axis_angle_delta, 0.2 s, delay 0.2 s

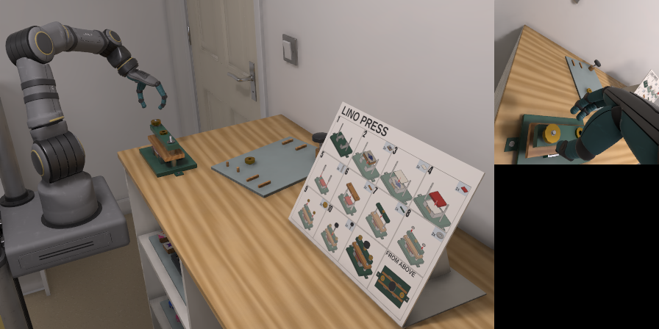R 365 264 1101, 0 0 -100, 78 -63 0, 42, tips 12 12 104, 20 67 105, 5 67 105. Base. Camera -3 -1328 1652, 34 83 -43, 91 -41 -7

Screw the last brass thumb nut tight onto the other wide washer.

position: 0.0 0.2 -0.1; gripper: 4.3; thumb: 0.0 0.0 0.0; index: 0.0 0.0 0.0; middle: 0.0 0.1 0.0
base: 0.0 -1.9 0.0
